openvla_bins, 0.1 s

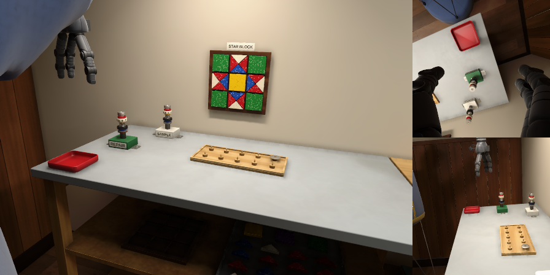R -380 -188 814, -3 95 30, -74 -23 63, 142, tips 0 -83 177, 15 81 179, -15 81 179. Camera 331, 3 -95 -31

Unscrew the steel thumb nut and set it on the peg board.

132 127 131 128 133 130 211 128 130 128 128 124 128 128 124 128
